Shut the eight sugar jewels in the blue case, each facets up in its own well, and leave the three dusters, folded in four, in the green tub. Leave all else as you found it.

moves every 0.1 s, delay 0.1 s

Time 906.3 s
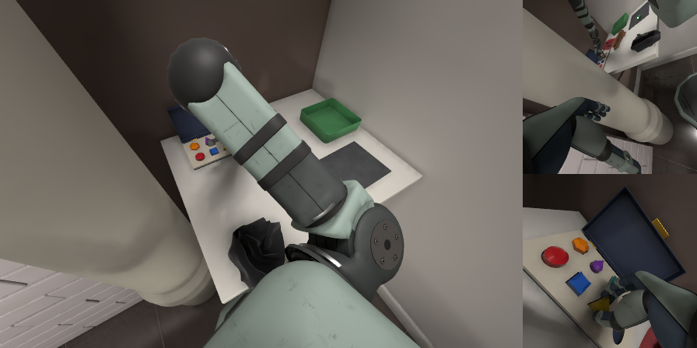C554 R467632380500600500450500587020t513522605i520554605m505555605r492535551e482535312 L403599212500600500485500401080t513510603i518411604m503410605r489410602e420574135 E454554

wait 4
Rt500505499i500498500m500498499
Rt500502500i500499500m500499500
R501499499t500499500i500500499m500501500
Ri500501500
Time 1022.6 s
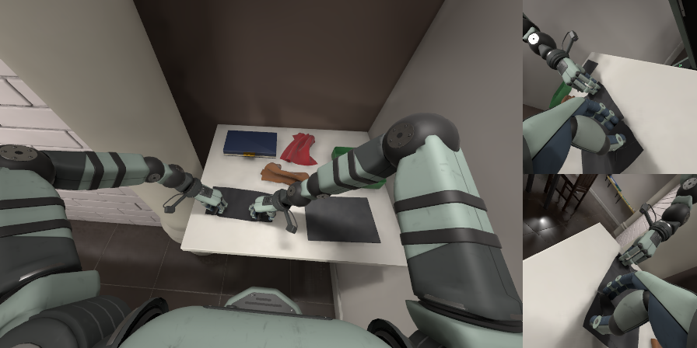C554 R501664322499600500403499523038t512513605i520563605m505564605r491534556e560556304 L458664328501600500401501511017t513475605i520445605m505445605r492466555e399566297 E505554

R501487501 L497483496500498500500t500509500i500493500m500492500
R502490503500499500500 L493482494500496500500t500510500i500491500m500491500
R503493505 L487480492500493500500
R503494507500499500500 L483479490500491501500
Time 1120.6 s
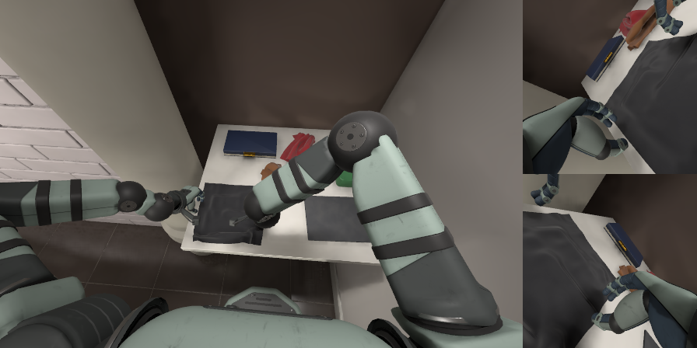C554 R498657326499600500498500600030t512518605i520561605m505561605r492534556e536554302 L444657328500600500480500402030t513482605i520439605m505439605r492466555e385568281 E505554

hold
R500500498500500500500
hold
hold
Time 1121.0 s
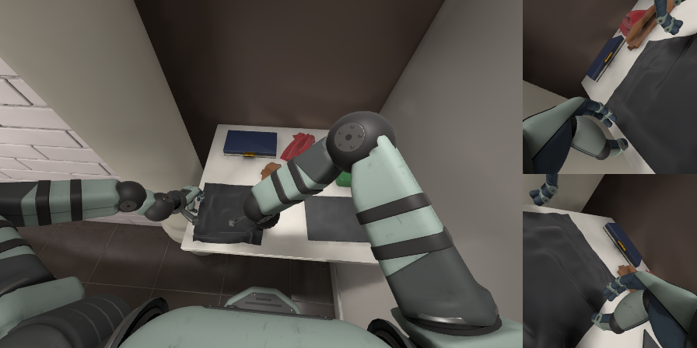C554 R498657326500600500499500600030t512518605i520561605m505561605r492534556e535554302 L444657328500600500480500402030t513482605i520439605m505439605r492466555e385568281 E505554

R501503499e504508503 L502503499500499500500
R501507499500501500500e506514505 L502507499500498500500
R502508499500502500500e503514504 L502509500
R502508499500502500500e502512503 L502509500500499501500
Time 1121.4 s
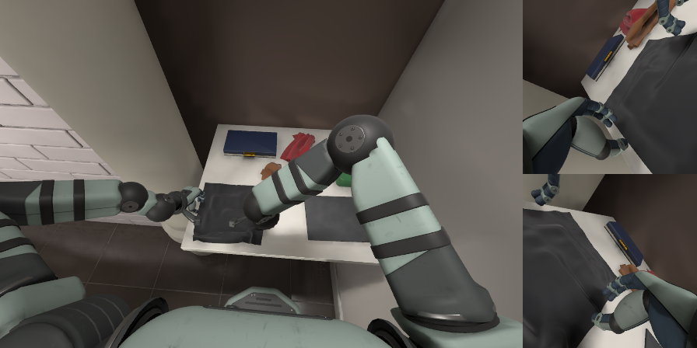C554 R498659326500600500499500600030t512518605i520561605m505561605r492534556e537557303 L444658328500600500481500402030t513482605i520439605m505439605r492466555e386568282 E505554

R501508498e502512503 L501509499500498501500
R501508498500501500500e500510502 L502508498
R501508499e498508501 L502508499
R501507499e497505500 L501508499
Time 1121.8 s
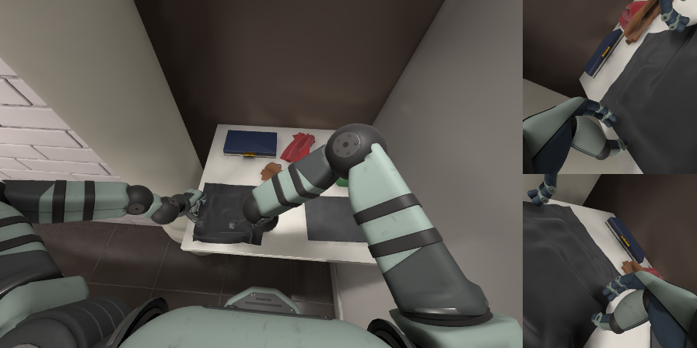C554 R499662325500600499502501600030t512518605i520561605m505561605r492534556e537562304 L445663328499600500484500401030t513482605i520439605m505439605r492466555e388570285 E505554

R501504499e498503500 L500504499
Re499501500
L501499499
hold
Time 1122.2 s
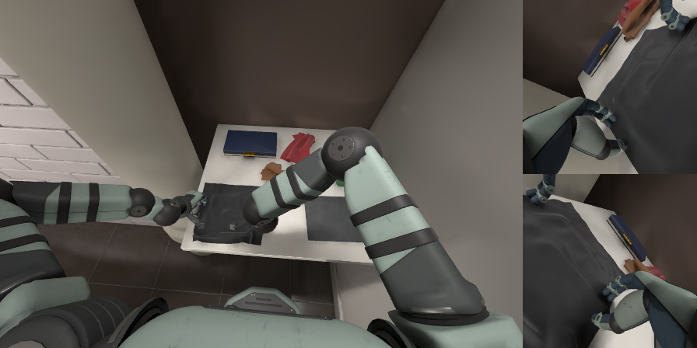C554 R499665326500600500502500600030t512518605i520561605m505561605r492534556e536563304 L445665328499600500483500401030t513482605i520439605m505439605r492466555e388571285 E505554

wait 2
R501500499
R501501499 L501501499
R500502498 L501502499
R500502498 L501502499
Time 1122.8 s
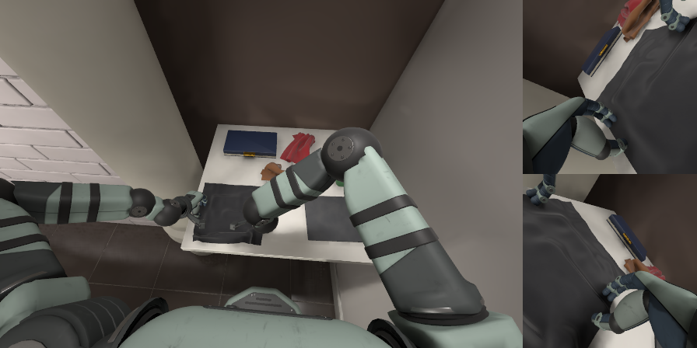C554 R499665326500600500502500600030t512518605i520561605m505561605r492534556e536563304 L445666328499600500483500401030t513482605i520439605m505439605r492466555e388571286 E505554

R501502499 L500502499
R501502499 L500502499
hold
Lt500501500
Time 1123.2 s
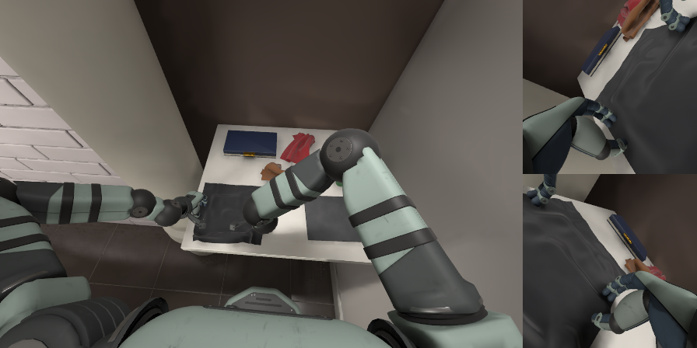C554 R498666326500600500502500600030t512518605i520561605m505561605r492534556e536564304 L445666329499600500483500401029t513481604i520439605m505439605r492466555e388572287 E505554

hold
Rm500500501 L500502499
hold
hold
Rt501501499
L500502499499500500500
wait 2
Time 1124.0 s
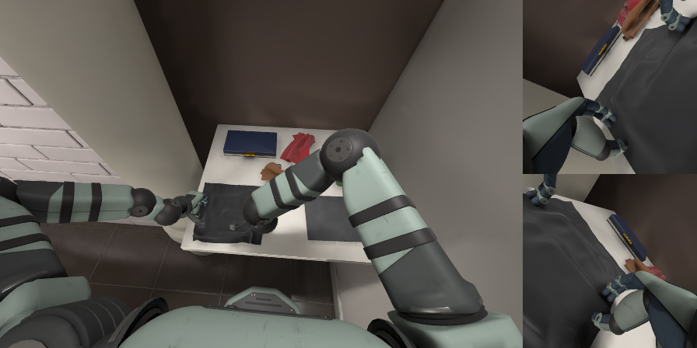C554 R498666326500600500502500600029t513518604i520561605m505560605r492534556e536564304 L445666329500600499483499401030t513482604i520440605m505440605r492466555e388572287 E505554

Rt500500501
hold
Rm500502501 Lm500499501
Rt499499500
Li501499501
Rt499504500i500496500m500497500 Lt500497500i500503500m500503500
Rt500505500i500495500m500495500 Lt500495500i500505500m500505500
R501501498t500505500i500495500 Li500506500m500505500
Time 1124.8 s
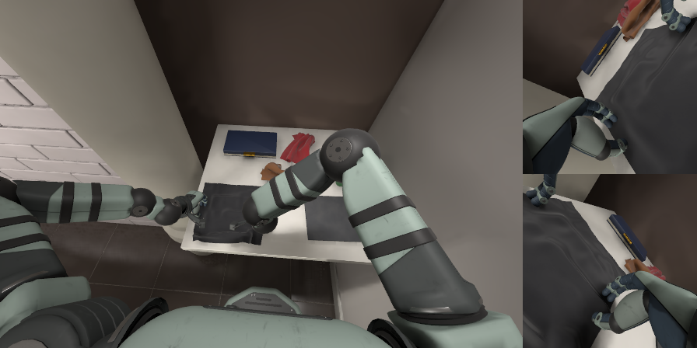C554 R498666326500600500502500600026t512520605i520559605m505559605r492534556e536564304 L445666329500600499483499401027t513481604i520441605m505441605r492466555e388572287 E505554

Rt500505500i500495500m500495500 Lt500496500i500505500m500505500
R501502499t500504500i500495500m500495500 Lt500496500i500505500m500505500
Rt500504500i500495500m500495500 L500501498t500496500i500505500m500505500
Rt500505500i500495500m500495500 Lt500496500i500505500m500505500
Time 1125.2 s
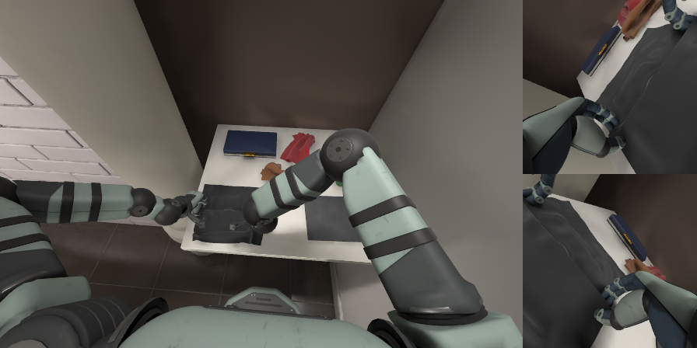C554 R498666326500600500502500600015t512525605i520553605m505552605r492534556e536564304 L445666329500600499483499401016t513477604i520448605m505448605r492466555e388572287 E505554

Rt500505500i500495500m500495500 L501502499t500496500i500505500m500505500
Rt500505500i500495500m500495500 Lt500495500i500505500m500505500
Rt500505500i500495500m500495500 L500502498t500495500i500505500m500505500
R501501499t500506500i500494500m500495500 Lt500494500i500506500m500506500
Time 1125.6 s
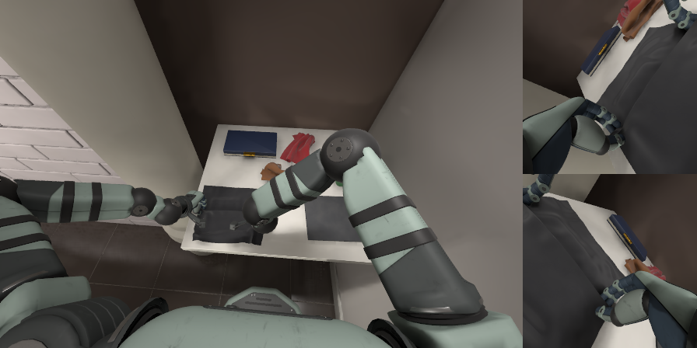C554 R498666326500600500502500600005t512529605i520546606m505546605r492534556e536564304 L445666329500600499483499401008t512474605i520454606m505452606r492466555e389571287 E505554

Rt500507499i500494499m500495500 Lt500498499i500506499m500501499
R501502499t500508499i500493498m500495500 Li500506498
Rt500504499m500494500 Lt501484495i498505498m499508496r500500499
Rt501517494i497493497m499494496r500500499 Lt503473490i496509496m499514494r500500498
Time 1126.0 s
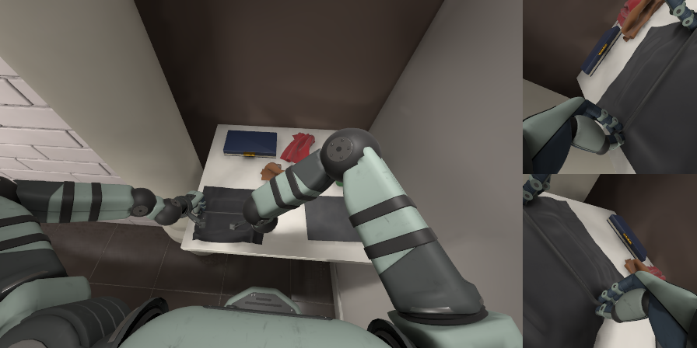C554 R498665326500600500502500600000t513530606i521542605m506542606r492534556e536564304 L445666329500600499483499401005t512474605i521460605m505453605r492466555e388571287 E505554

Rt503530487i495488494m498488492r500500497 Lt505466484i495514493m498516492r500500497
Rt505539480i493484492m497484489 Li496515492
Ri495482491m498484490r500500498 Li496516491r500500498
Rr500500498 Li495516492m497513492r500500498
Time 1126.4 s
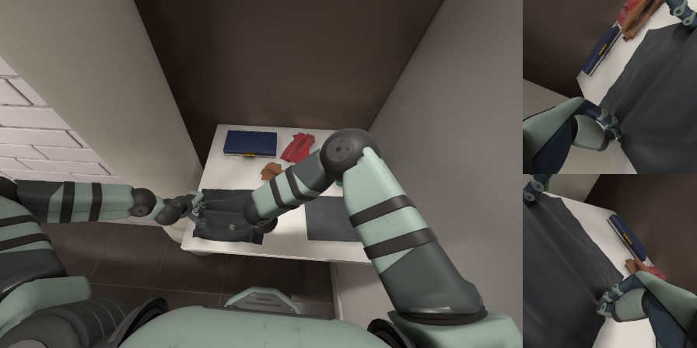C554 R498665326500600500502500600000t512532606i519541605m506542605r492534553e536564304 L445666329500600499483499401000t513465603i520458605m507458604r492466552e388571287 E505554

Rr500500498 Lr500500498
Ri494484492r500500498 Lr500500498
Rr500500498 Lm498513492r500500498
Rr500500498 Lr500500498
Rr500501498 Lt504473485r500499498
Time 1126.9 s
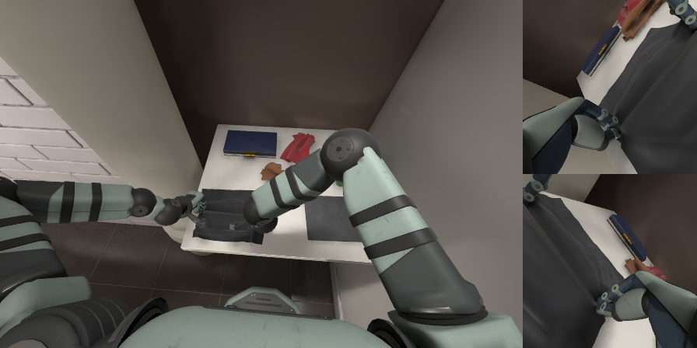C554 R498665326500600500502500600000t513532606i520540605m505541605r492534550e536564304 L445666329500600499483499401000t513464603i521459605m505458604r492466549e388572287 E505554

Rr500501498
R501499498 L500500499
R501496498r500501499 L500497499r500499499
R501493499r500501499 L500493498m498514492
R502491499 L500490498
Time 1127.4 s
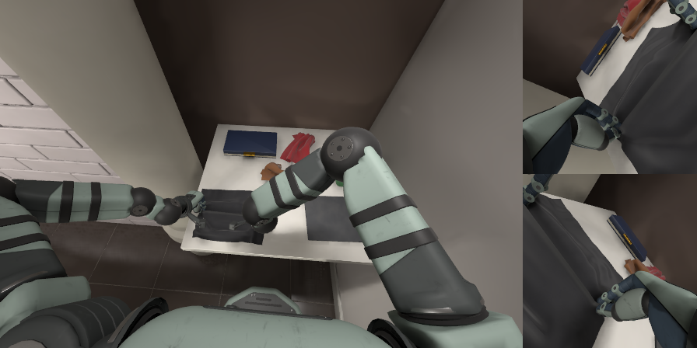C554 R498664325500600499502501600000t513532606i520540605m505542605r492535548e536563304 L445665329500600499483499401000t513464603i521458605m505458604r492465547e388571286 E505554

R502490499 L501490499r499499500
R501491499 L502491499
R501491499 L501491499
R501491499 L501491499499500500500
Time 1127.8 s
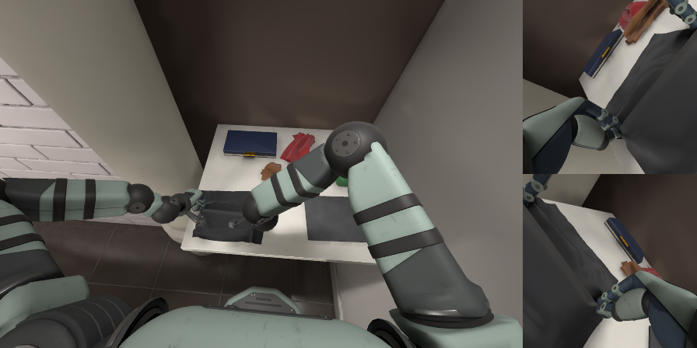C554 R498661326500600500502500600000t513532606i520540605m505541605r492536547e536560303 L445662328500600499483499401000t513464603i521459605m505459604r491464547e388569285 E505554

R500493499 L501493499
hold
hold
R501499499 L500499500
hold
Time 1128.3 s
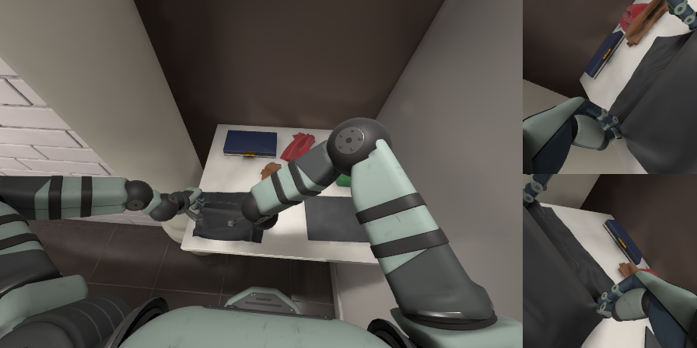C554 R498658326500600500502500600000t513532606i520540605m505541605r492536547e537558303 L445660328500600498483498401000t513464603i521459605m505459604r491464547e388567285 E505554

L501499499
hold
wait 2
R501498499 L501497499
R501495499 L501495500
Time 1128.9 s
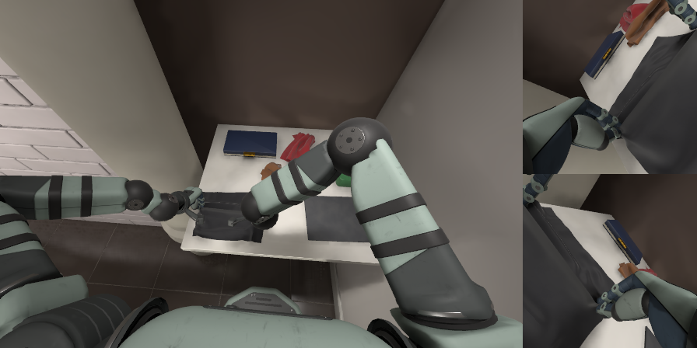C554 R498658326500600500502500600000t513532606i520540605m505541605r492536547e537558303 L445659329500600498483498401000t513464603i521459605m505459604r491464547e388567285 E505554

R502493500 L501492500
R502491501 L502490500
R502488501 L502488501
R503486501 L502486501501499500500
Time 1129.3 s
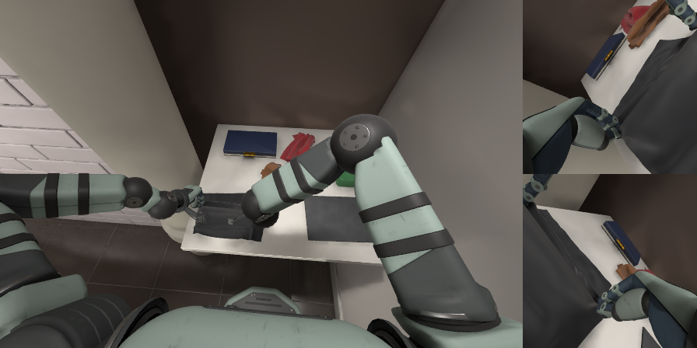C554 R498656326500600500502500600000t513532606i520540605m505541605r492536547e538556303 L445657329500600498483498401000t513464603i521459605m505459604r491464547e388566285 E505554

R503486501 L502485501
R503486501 L503485502
R503486503500501500500 L504485503
R504486505 L504485504
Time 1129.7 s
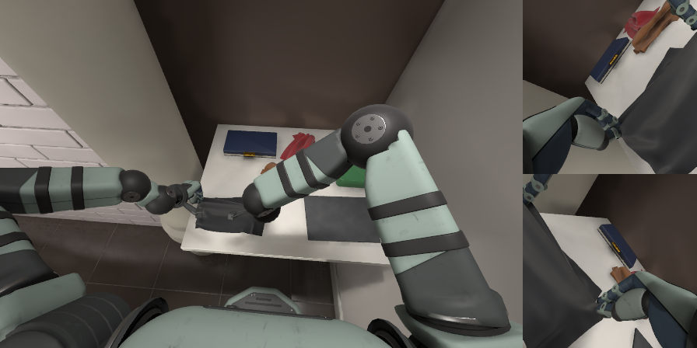C554 R499650327500600500502500600000t513532606i520540605m505541605r492536547e540551302 L446651330500600499484499401000t513464603i521459605m505459604r491464547e388562284 E505554

R506486507 L505486506
R507486508 L506485508
R508486509 L507485510
R508486511 L508486511e508493507
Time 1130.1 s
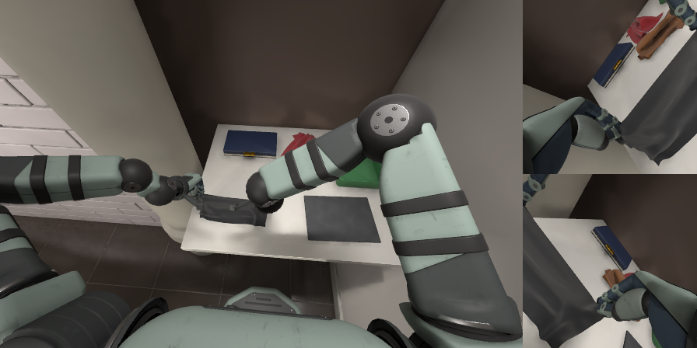C554 R501644330500600499503501600000t513532606i520540605m505541605r492536547e544546301 L448644333500600499484499401000t513464603i521459605m505459604r491464547e391557286 E505554

R509486512 L509486511e508494507
R509486511 L508486511
R508487509 L507487510
R507489508 L506490507
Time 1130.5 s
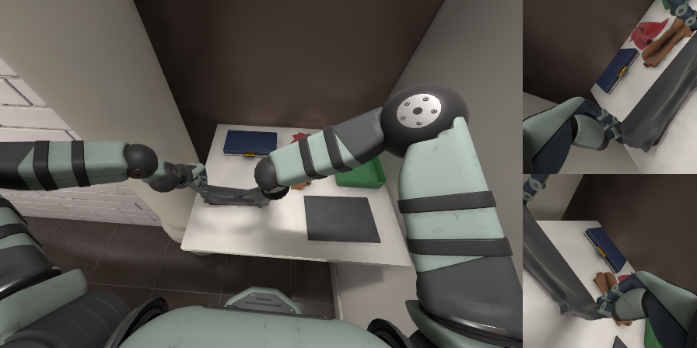C554 R504638336500600499503501600000t513532606i520540605m505541605r492536547e549542299 L451638339500600499484499401000t513464603i521459605m505459604r491464547e394554289 E505554

R505493506 L505492505
R504495504 L504494504
hold
hold
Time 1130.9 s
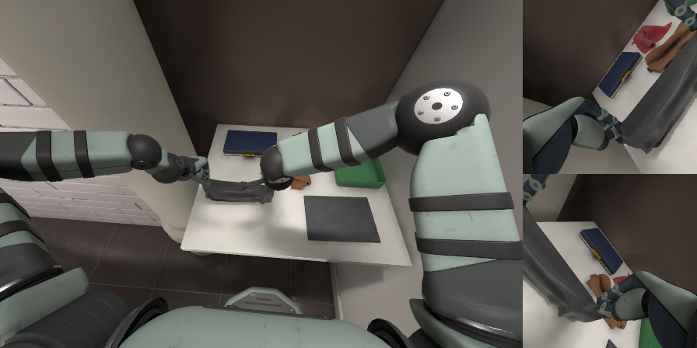C554 R506634339500600499503501600000t513532606i520540605m505541605r492536547e552540299 L453635342500600499484499401000t513464603i521459605m505459604r491464547e396551290 E505554

R501499499
hold
hold
hold
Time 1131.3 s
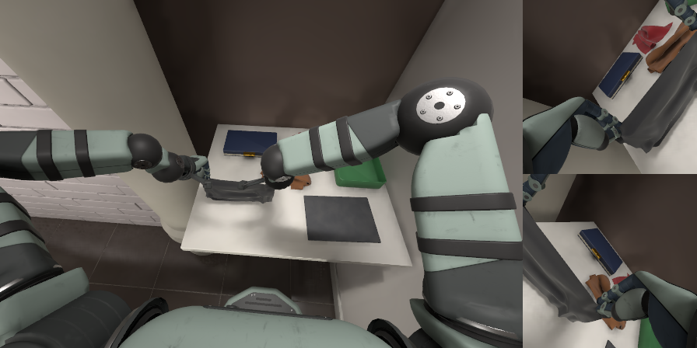C554 R506634339500600499503501600000t513532606i520540605m505541605r492536547e552540299 L453635342500600499484499401000t513464603i521459605m505459604r491464547e397551290 E505554

hold
hold
hold
hold
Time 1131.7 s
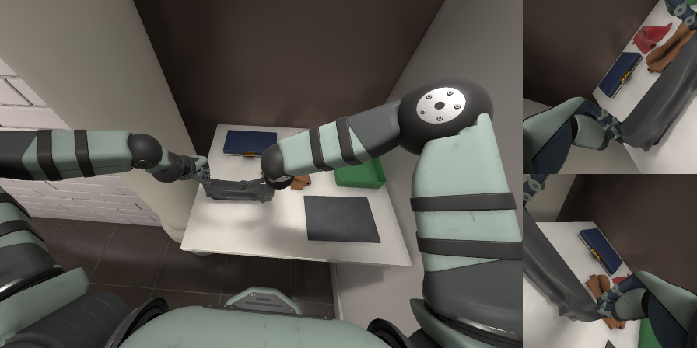C554 R506634339500600499503501600000t513532606i520540605m505541605r492536547e552540299 L453635342500600499484499401000t513464603i521459605m505459604r491464547e397551290 E505554

hold
hold
hold
hold
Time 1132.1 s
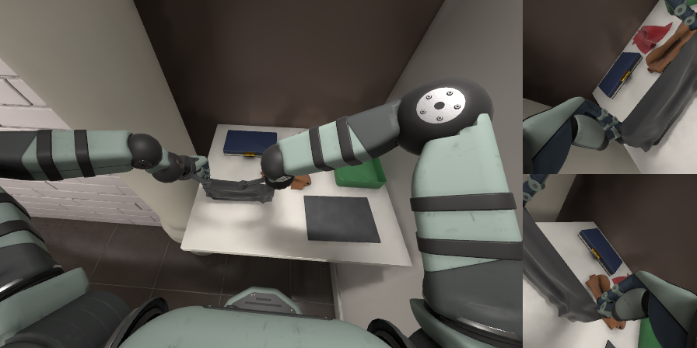C554 R506634339500600499503501600000t513532606i520540605m505541605r492536547e552540299 L453635342500600499484499401000t513464603i521459605m505459604r491464547e397551290 E505554

hold
hold
hold
hold
R501501497 L500500498
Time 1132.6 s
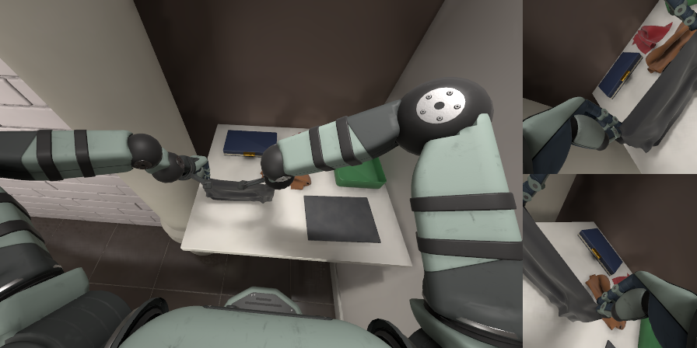C554 R506634339500600499503501600000t513532606i520540605m505541605r492536547e552540299 L453635342500600499484499401000t513464603i521459605m505459604r491464547e397551290 E505554

R501503495 L500502496
R501506494 L500505494
R500508492e499508504 L500508492
R500509490 L500510490
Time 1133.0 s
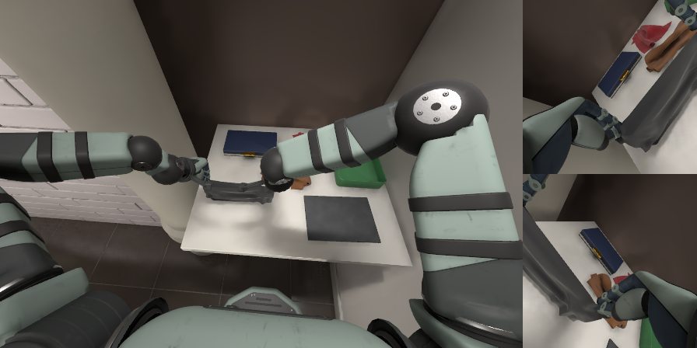C554 R506636338500600499503501600000t513532606i520540605m505541605r492536547e551541299 L453636341500600499484499401000t513464603i521459605m505459604r491464547e396552290 E505554

R500510488 L500510487
R500510485 L499510485
R500510483 L499509484
R500509483 L499508483
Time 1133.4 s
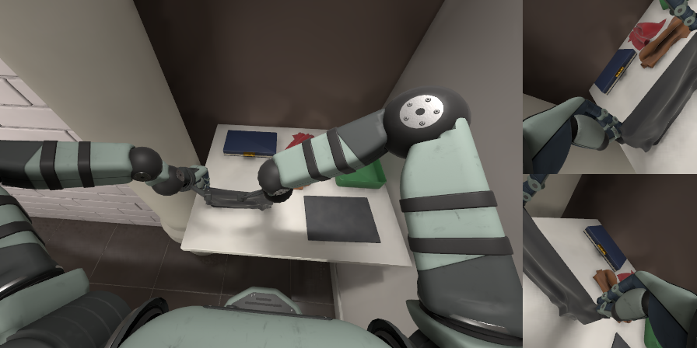C554 R505640333500600499503501600000t513532606i520540605m505541605r492536547e550544300 L452641336500600499484499401000t513464603i521459605m505459604r491464547e395554290 E505554

R500508483 L500509482
R499509482 L500509483
R499510482 L499509483
R500511483 L499511483
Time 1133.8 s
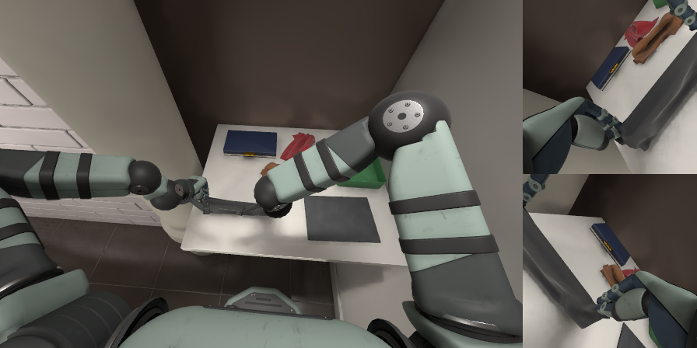C554 R505644326500600500503500600000t513532606i520540605m505541605r492536547e546546301 L452645329500600499484499401000t513464603i521459605m505459604r491464547e393557289 E505554

R500512484 L499512484
R500513485 L499512486
R500513486 L499514486
R500514486 L500514486
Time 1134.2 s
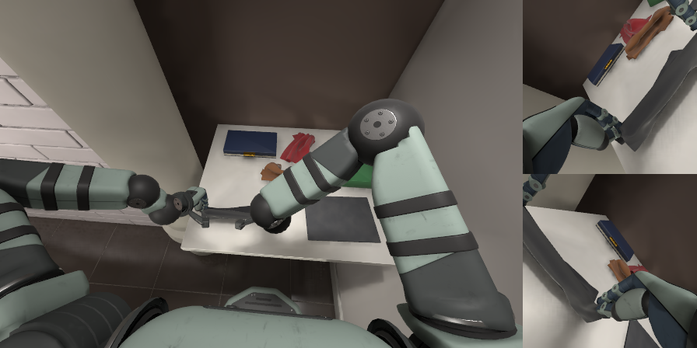C554 R504650320500600500503500600000t512532606i520540605m505542605r492536547e541549301 L451651322500600499484499401000t513464603i521459605m505459604r491464547e392561289 E505554

R500513488 L500513488
R500513489 L500512489
R500513490 L500512490
R500512491e494515502 L500512491e493515495
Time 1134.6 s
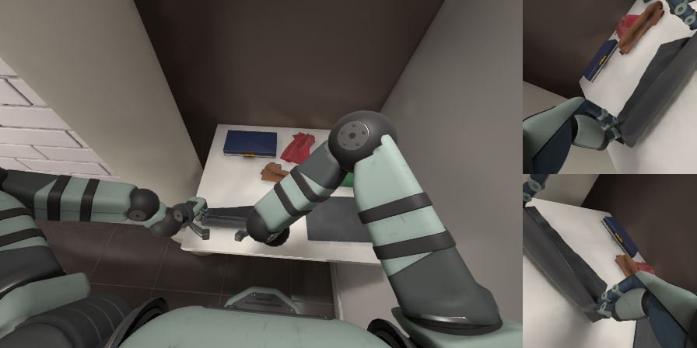C554 R504656315500600500503500600000t512532606i520540605m505542605r492536547e535554302 L451657317500600499484499401000t513464603i521459605m505459604r491464547e390566288 E505554

R500511492 L500511493e493515494
R501510493 L501510494
R501508494 L500508495
R501506495 L500506496
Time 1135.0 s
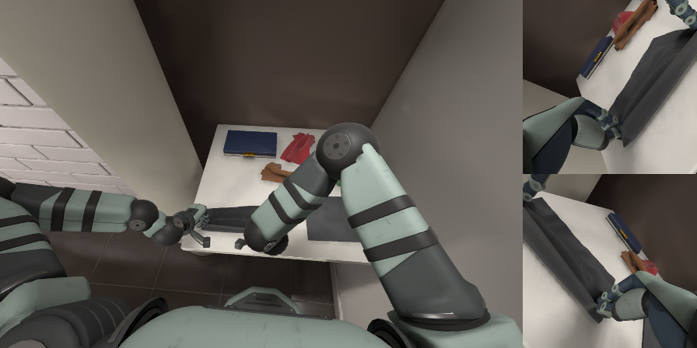C554 R504661312500600500503500600000t512532606i520540605m505541605r492536547e533560302 L451662314500600499484499401000t513464603i521459605m505459604r491464547e388572286 E505554

R501504496 L501503497
R501502498 L501501497
L501500499
hold
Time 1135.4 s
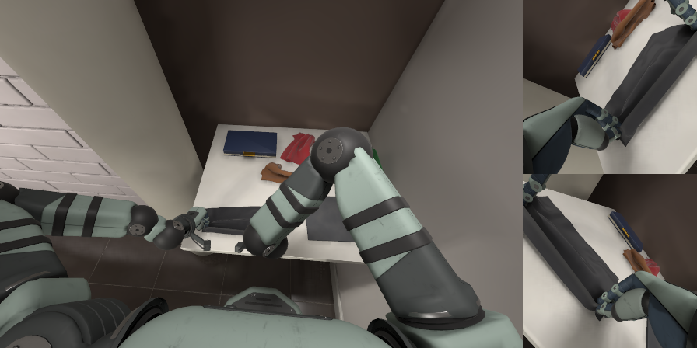C554 R504663311500600500503500600000t512532606i520540605m505541605r492536547e531562302 L451664313500600499484499401000t513464603i521459605m505459604r491464547e388574285 E505554

hold
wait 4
Rt504531485i496489495m499488493r500500501 Lt503478489i495512495m499509495r501500501
Rt502512494i499502499m500502497r500499504 Lt501495497i498498499m500497499r501501504
Rt501493499i501514501m500514500r500499504 Lt500511501i499488501m501485501r500502506
